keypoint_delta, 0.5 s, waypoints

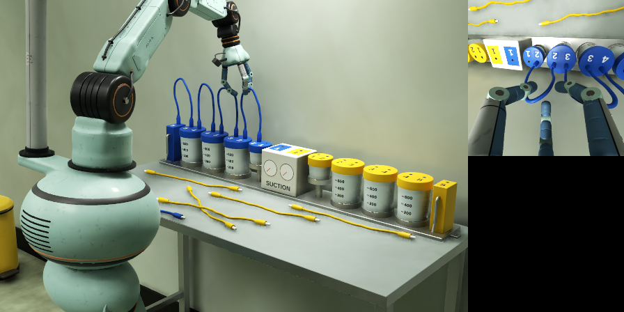R 29 372 2129, 24 97 -5, -33 12 94, 34, tips 0 -25 146, 22 13 146, -22 12 146. Base. Camera 676, 0 27 96, 100 0 0

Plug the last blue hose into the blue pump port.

R437471440507494486503501492t500500500i501500500m499500500
